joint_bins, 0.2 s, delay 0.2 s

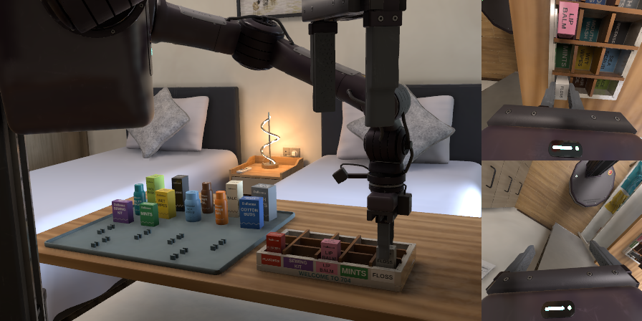R joints 26 134 -15 135 -71 39 126, 290 -386 404, 0 0 -100, 0 100 0, 110. L joints 78 11 -110 54 -65 3 98, 566 94 70, 0 0 -100, 62 79 0, 23. Torso joints 880. Base. Camera 105 -828 448, 19 96 -19, 98 -20 -4

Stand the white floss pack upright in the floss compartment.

128 128 128 128 128 128 128 255 128 128 128 127 128 128 128 88 128 128 128 128
